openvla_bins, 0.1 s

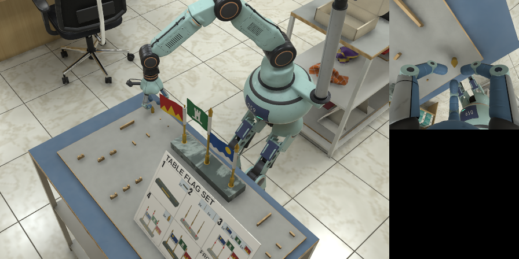R -177 -109 1778, -1 68 73, 49 -63 59, 28, tips 0 -22 133, 19 11 132, -19 11 132. Base. Camera 2137, 2 -68 -73

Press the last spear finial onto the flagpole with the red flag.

128 128 128 128 128 128 51 128 128 128 128 128 128 128 128 128 128 128 128
